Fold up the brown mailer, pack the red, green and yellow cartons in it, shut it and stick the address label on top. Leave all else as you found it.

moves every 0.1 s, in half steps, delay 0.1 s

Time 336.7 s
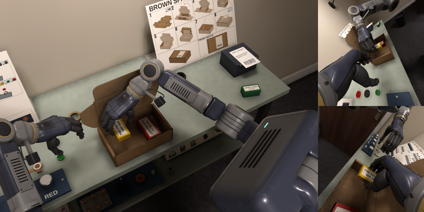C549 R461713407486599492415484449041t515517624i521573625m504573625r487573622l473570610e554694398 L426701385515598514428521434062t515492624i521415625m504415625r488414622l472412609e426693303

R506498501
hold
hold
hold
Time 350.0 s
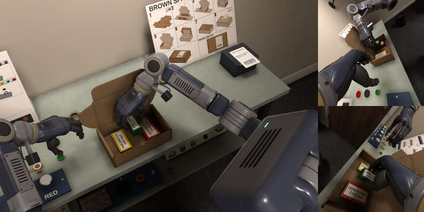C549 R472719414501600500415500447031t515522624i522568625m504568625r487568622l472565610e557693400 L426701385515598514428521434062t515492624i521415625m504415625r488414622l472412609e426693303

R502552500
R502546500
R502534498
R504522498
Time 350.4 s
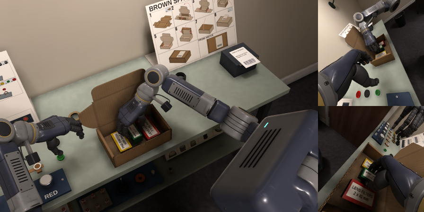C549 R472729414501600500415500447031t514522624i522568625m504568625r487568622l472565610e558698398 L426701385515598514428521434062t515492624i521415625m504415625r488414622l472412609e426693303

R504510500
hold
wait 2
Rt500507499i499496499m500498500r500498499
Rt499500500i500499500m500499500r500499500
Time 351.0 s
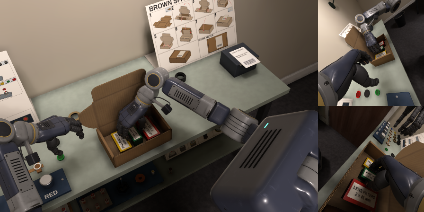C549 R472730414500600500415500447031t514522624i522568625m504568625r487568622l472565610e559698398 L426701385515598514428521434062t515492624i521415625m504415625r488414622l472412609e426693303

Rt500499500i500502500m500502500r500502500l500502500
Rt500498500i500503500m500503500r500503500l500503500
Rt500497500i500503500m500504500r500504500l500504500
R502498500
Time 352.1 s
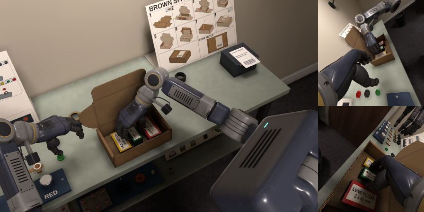C549 R472730414500600500415500447039t514518624i521572626m504572625r487572622l473569610e559698398 L426701385515598514428521434062t515492624i521415625m504415625r488414622l472412609e426693303

R504464500
R504440500t500502500i500502500m500501500r500502500l500505500
R503422496l500508500
R511416495
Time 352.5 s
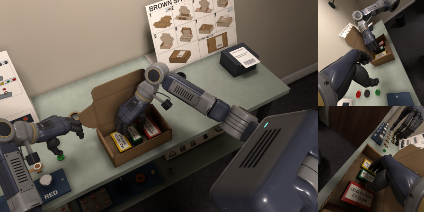C549 R472721414500600500415500447039t514518624i521573626m504573626r487573622l473571610e557693400 L426701385515598514428521434062t515492624i521415625m504415625r488414622l472412609e426693303

R524420497500502502500e510466517
R547436504499508504500
R578462514495512509500t501501500
R601482520493516511500l500499500
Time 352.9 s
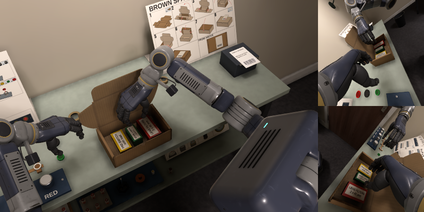C549 R479705414498600500413498450039t514519624i521574626m504574626r487574622l473577610e566692403 L426701385515598514428521434062t515492624i521415625m504415625r488414622l472412609e426693303

R610490522493518511500
R612492522495516511500e590544491
R611492520496516513500e587540485
R613492520493518511500e580538478
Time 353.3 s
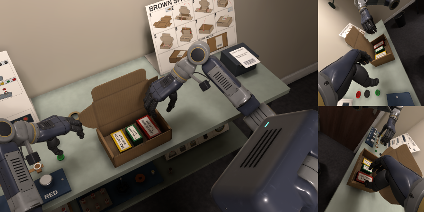C549 R500703419489599497409489461038t515520624i521574626m504574626r487574622l473576610e581700402 L426701386515598514428521434062t515492624i521415625m504415625r488414622l472412609e426693303

R612492522493518511500e571534475
R585494516495512509500
R539496505
R508498501
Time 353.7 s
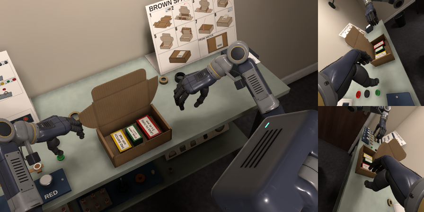C549 R522701423480598495406479473038t515520624i521574626m504574626r487574622l473576610e596708397 L426701385515598514428521434062t515492624i521415625m504415625r488414622l472412609e426693303

hold
hold
hold
hold
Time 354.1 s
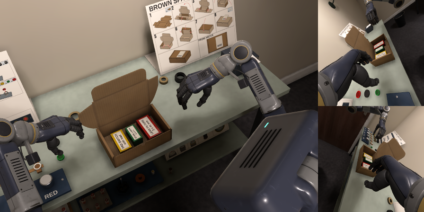C549 R523701423480598495406480473038t515520624i521574626m504574626r487574622l473576610e597708397 L426701386515598514428521434062t515492624i521415625m504415625r488414622l472412609e426693303

B502499500
B504498500
B506497500
B507497500
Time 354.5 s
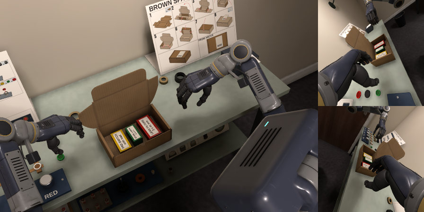C549 R523701425481598495406480473038t515520624i521574626m504574626r487574622l473576610e597708399 L426701387515598514428521434062t515492624i521415625m504415625r488414622l472412609e426693305

B507497500
B504498500
hold
B500500500
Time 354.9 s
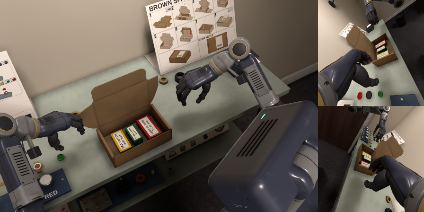C549 R523702428481598494406480473038t515520624i521574626m504574626r487574622l473576610e597708401 L426702390515598514428521434062t515492624i521415625m504415625r488414622l472412609e426693307

B501499500
hold
B502499500
B503499500
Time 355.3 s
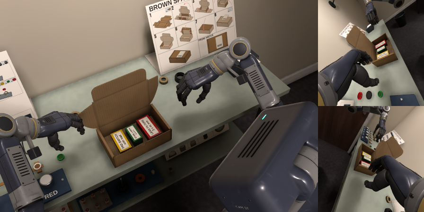C549 R523701428480598494406480473038t515520624i521574626m504574626r487574622l473576610e597708401 L426701390515598514428521434062t515492624i521415625m504415625r488414622l472412609e426693307

B503499500
B503499500
B503498500
B504498500
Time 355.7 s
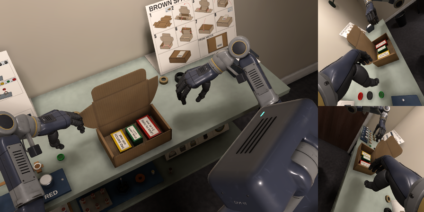C549 R522701429480598495406480473038t515520624i521574626m504574626r487574622l473576610e596708402 L426701391515598514428521434062t515492624i521415625m504415625r488414622l472412609e425693309

B504498500
B504498500
B504498500
B505498500
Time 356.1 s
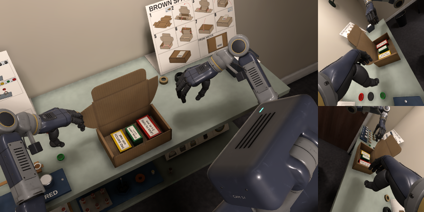C549 R522701431480598495406480473038t515520624i521574626m504574626r487574622l473576610e596708405 L426701393515598514428521434062t515492624i521415625m504415625r488414622l472412609e425693311

B505498500
B505498500
B505498500
Lr500499500 B504497500
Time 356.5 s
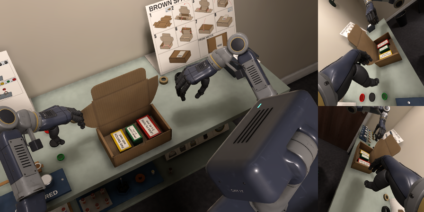C549 R522701434480598495406480473038t515520624i521574626m504574626r487574622l473576610e596708407 L425701396515598514428521434062t515492624i521415625m504415625r488415622l472412609e425693314

B504497500
Lr499499500 B504498500
B504499500
B504498500
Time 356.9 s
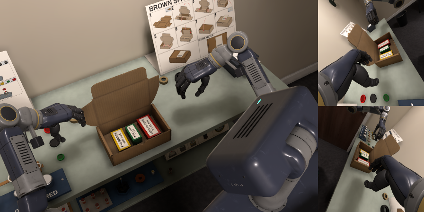C549 R522701436480598495406480473038t515520624i521574626m504574626r487574622l473576610e596708409 L425701398515598514428521434062t515492624i521415625m504415625r487414622l472412609e425693316

B504498500
B503499500
B503499500
hold
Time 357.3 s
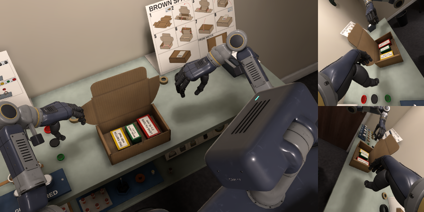C549 R522701437480598495406480473038t515520624i521574626m504574626r487574622l473576610e596708411 L425701400515598514428521434062t515492624i521415625m504415625r487414622l472412609e425693317

Lr500499500 B502499500
hold
Lr501500500
hold
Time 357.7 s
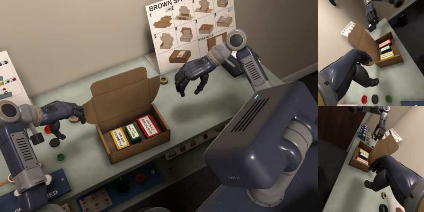C549 R522701438480598494406480473038t515520624i521574626m504574626r487574622l473576610e596708412 L425701400515598514428521434062t515492624i521415625m504415625r488414622l472412609e425693318

hold
R493504511486520502500t500501500i500499500m500499500r500499500l500499500 L485480490500498500500t500492500i500508500m500507500r500507500l500505500
R485510524470540504500 L472462487498494498500t500487500i500512500m500512500r500512500l500510500
R481512529465546506500 L481456496493480493500t500488500i500512500m500512500r500512500l500509499
R481512529467548506500 L499458508488466487500t500498500i501500500m500503500r500506500l500507499
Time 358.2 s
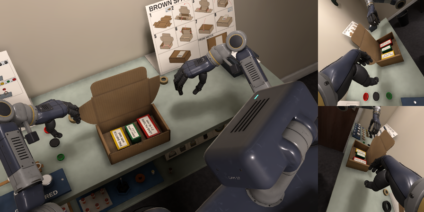C549 R519703441477596484403476495037t515521624i521573626m504573626r487573622l473575610e595711410 L421696399516598513431521431045t515483624i521424625m504423625r488422622l472420610e423689318

R483512526466548504500 L510456513486456484500t500492499i500504500m500501500r500505500l500506500
R483514526466546504500 L512454517484452482500t500499500m500503500l500503500
R483512526467546506500 L512456519484452482500t500497500i500505500m500505500l500503500e494478497
R483512526467548506500 L515458520486452482500t500495500i500503500m500502500e494478499
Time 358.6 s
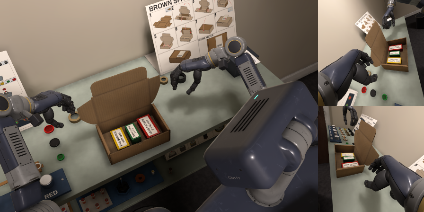C549 R515706447465589470410477536036t515521624i521573626m504573626r487573622l473575610e593715407 L423687402525596509461518410035t515478624i521429625m504428625r488429622l472426609e422686318

R483512526466548504500 L514458518486452482500t501480495i500510498m500504499
R483514524466546504500 L514458516484452482500t500497500i500503500m500502500
R481514523468546504500 L514456518484452482500t500505501i500498500m500501500
R478512521470544504500e495510491 L514458518484452482500m500499501
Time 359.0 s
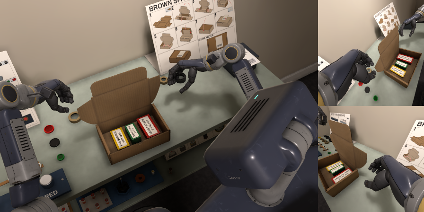C549 R510708452452579463427486567036t515521624i521573626m504573626r487573622l473575610e592718404 L426678406534594508494511401017t516466622i521436624m504431625r488429622l472427609e422682318

R473510507476534505500 L519460520486454482500
R463508495484522504500 L525462523488460483500m500499500
R451508480492512501500 L540472531491472489500
R450506472 L553482540493484495500e510470535
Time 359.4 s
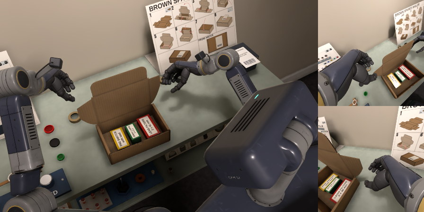C549 R502710454439571464448499585036t515521624i521573626m504573626r487573622l473575610e589721402 L431669412544589512531497405031t515476624i521430625m504430625r488429622l472427609e422673323

R469504480 L567486548498492498500
R491500493 L573490549
L570498546
L562504541
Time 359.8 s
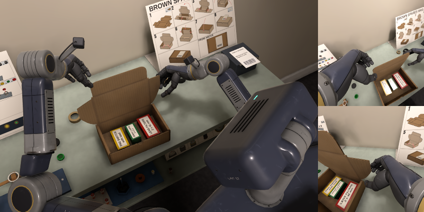C549 R496711451439571464449500586036t515521624i521573626m504573626r487573622l473575610e587721402 L445667423544589512536495407031t515476624i521430625m504430625r488429622l472427609e426670333

L541522523
L521540507
L512546500e497528490
R500498498 L510544499
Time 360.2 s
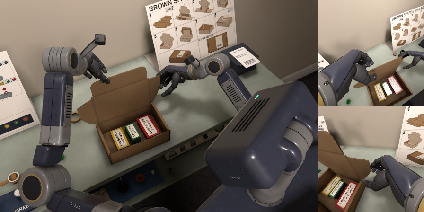C549 R496711451439571464449500586036t515521624i521573626m504573626r487573622l473575610e587721402 L453672428544589512536495407031t515476624i521430625m504430625r488429622l472427609e428673335

L508526499
hold
hold
hold
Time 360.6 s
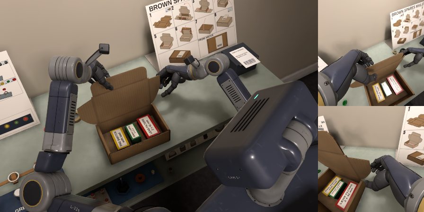C549 R496711451439571464449500586036t515521624i521573626m504573626r487573622l473575610e587721402 L454678428544589512536495407031t515476624i521430625m504430625r488429622l472427609e427676334

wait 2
Lt500495500i500504500m500505500r500505500l500505500
hold
Lm500505500r500505500l500505500
Lt500496500i500504500m500505500r500505500l500505500
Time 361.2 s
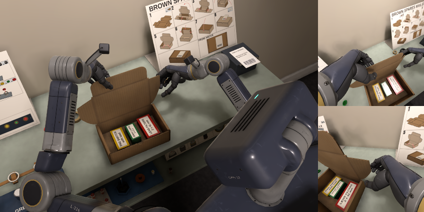C549 R496711451439571464449500586036t515521624i521573626m504573626r487573622l473575610e587721402 L454678428544589512536495407022t515472624i521434625m504435625r488434622l472432609e427676334

Lt500496500m500505500r499505500l500505500
Li500504500m500505500r500505500l500505500
Lt500496500i500504500m500505500r500506500l500505500
Lt499496500i500504500m500505500r500506500l500505500
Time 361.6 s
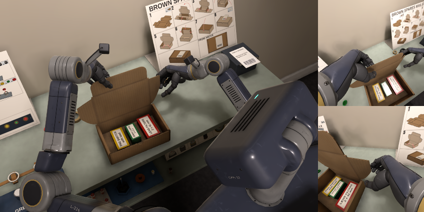C549 R496711451439571464449500586036t515521624i521573626m504573626r487573622l473575610e587721402 L454678428544589512536495407013t516468624i521438625m504441625r488440622l472438609e427676334

Lt499496500i500504500m500505500r500506500l501505500
Lt500496500i500504500m500505500r500506500l501505500
Lt500496500i500504500m500505500r500505500l500505500
Lt500496500i500504500m500504500l500504500
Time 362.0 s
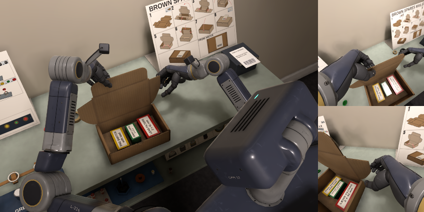C549 R496711451439571464449500586036t515521624i521573626m504573626r487573622l473575610e587721402 L454678428544589512536495407003t515463624i521443625m504447626r488448622l472445609e427676334

Lt500499500i500505500m500501500
Lt500500499i500505500
Lt501492498i500502499m500503499r500502499l500504500
Lt502477491i499508496m501507497r500504498
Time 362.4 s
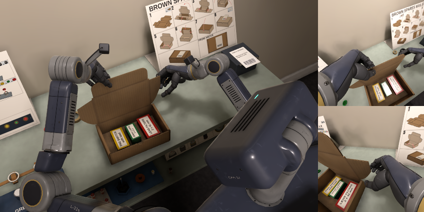C549 R496711451439571464449500586036t515521624i521573626m504573626r487573622l473575610e587721402 L454678428544589512536495407001t515463625i521447626m504447626r487449622l472447609e427676334

Lt504465483i499514492m501510495r501505498
Lt505464480i499517491m501511493r501506497
Lt505465481i498518491m501512493
hold
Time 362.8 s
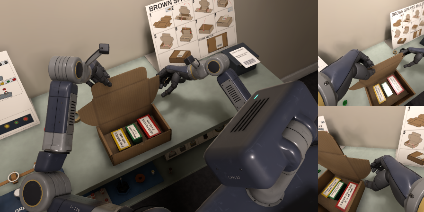C549 R496711451439571464449500586036t515521624i521573626m504573626r487573622l473575610e587721402 L454678428544589512536495407000t516459624i520447625m505448625r487451621l472451609e427676334

Lt504466482r501504498
Lt502466481
hold
hold
L502500498
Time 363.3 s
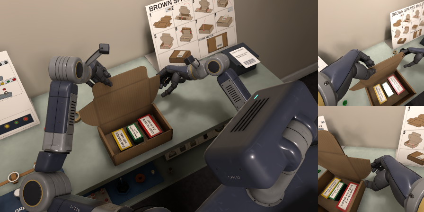C549 R496711451439571464449500586036t515521624i521573626m504573626r487573622l473575610e587721402 L454678428544589512536495407000t518460624i524447625m509449625r488451621l472451609e427676334

L502502498
L500506498
L500510498m496512493
L500514498
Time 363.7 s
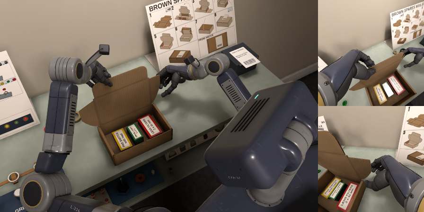C549 R496711451439571464449500586036t515521624i521573626m504573626r487573622l473575610e587721402 L454678428544589513536496407000t518460624i524447625m509449625r488451621l472451609e427677333

L500516498
L500518498m501510495
hold
hold
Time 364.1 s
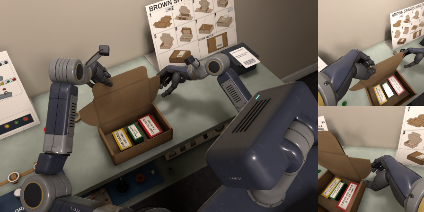C549 R496711451439571464449499586036t515521624i521573626m504573626r487573622l473575610e587721402 L454678428544589514536496407000t518459624i524447625m505449625r488451621l472451609e427677333

R506498483500494500500 L502518498
R514498466500490500500 Lt500466482i495519490m499511494
R521500459504498503500
R523502457509506505500
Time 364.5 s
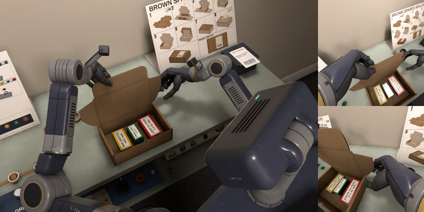C549 R498711446440571462446499584037t515521624i521574626m504573626r487573622l473575610e588722400 L454678428544589514536497407000t518459624i523447625m503449625r488451621l472451609e427677333

R516502452511512507500
R504504449511516509500i499497499
R492504451513516508500
R482502452513516508500i499496499 Lt500467482i498520490r501504498
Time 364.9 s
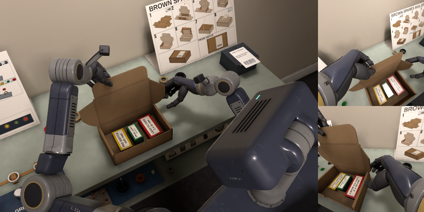C549 R500712435432570478457486589038t515521624i521575625m504573626r487573622l473575610e590734385 L455678428544589514535497407000t517459624i521446625m502449625r488451621l472451609e427677333

R473502459511520507500i500495500
R470502468509526505500i501494500
R466504474509528505500
R467504480509530505500i501496499
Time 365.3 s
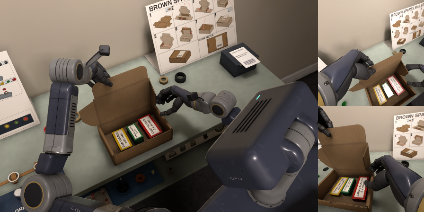C549 R495712429426567497476478594036t515521624i521572625m504573626r487573622l473575610e586739373 L455678428544589514535497407000t517459624i521446625m502449625r488451621l472451609e427677333

R466504484508532503500
R464502488508532503500 Lt499467482m503511494
R465504492508532503500i501500500e477498509
R466504498508534503500i501501501
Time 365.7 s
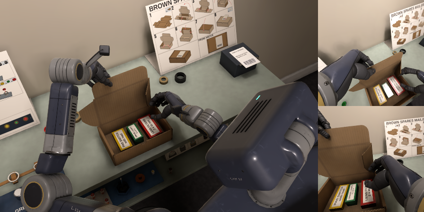C549 R488713428426565519500472596034t515521624i521569624m504573626r487573622l473575610e582740371 L455678428544589514535497407000t516459624i521446625m501449625r488451621l472451609e427677333

R464502503508534501500i501502501
R464502504508530501500i500503501
R476500505506518501500i500504501
Lt498467483m504512494
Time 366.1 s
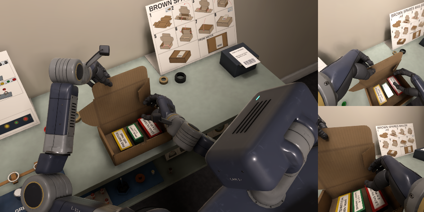C549 R482713429431562538520467592035t515521624i521570625m504573626r487573622l473575610e575738375 L455678428545588514535497407000t516459624i521446625m501449625r488451621l472451609e427677333

Ri500504500
R500500502500500500500
Rt500502500i500501500m500498500r500498500
R510500501496490499500t500505499i500498500r500497500l500498500
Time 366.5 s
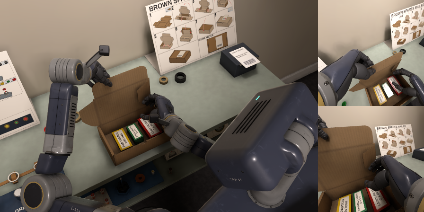C549 R482713429432562538521466592035t515521624i521571625m504572626r487573622l473575610e574738376 L455678428544589514535497407000t516459624i521446625m503449625r488451621l472451609e427677333

R526500499494474497500t501514497i500493499m500496499
R536498499492466497500t502523494i499488497m500494498 Lt497468482r501503499
R536496499492464499500t499497501i500502501m500499500
R533496504492464497500i500507502m500502501
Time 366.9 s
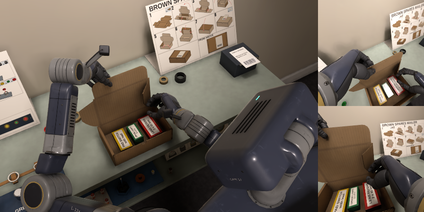C549 R489713428426565518498472596011t517538621i520562623m504567624r487570622l473573610e582740371 L455678428544589514535497407000t516459624i521446625m503449625r488451621l472451609e427677333

R531498508492464497500i501511502m500503501
R534496514492466497500i501507501
R538494517492470497500
R549482524494478497500i500499500e527486535
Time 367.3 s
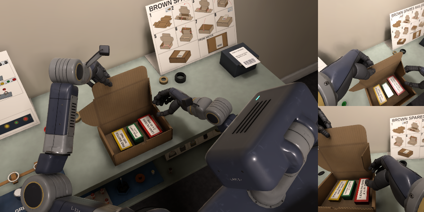C549 R495712430426567498476477594032t515524624i521573626m504570625r487570622l473573610e586739373 L455678428544589514535497407000t516459624i521446625m503449625r488451621l472451609e427677333

R563472532e527482537
R547450536497492488500i499497499e511464573
R514426534493488479500 Lt496468483m502513493
R492408531491484473500i500499500
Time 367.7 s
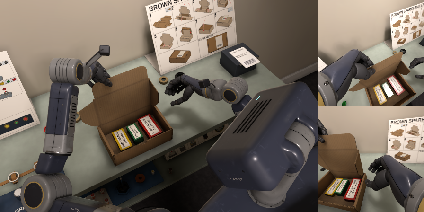C549 R506701438433573486464484592031t514524624i521570625m504570625r487570622l473573610e589730391 L455678428544589514536497407000t516459624i521446625m503449625r488450621l472451609e427677333

R484402530488484471500
R482398531490484469500
R480392533490482467500
R473392528490482469500 Lt496468482m503514492
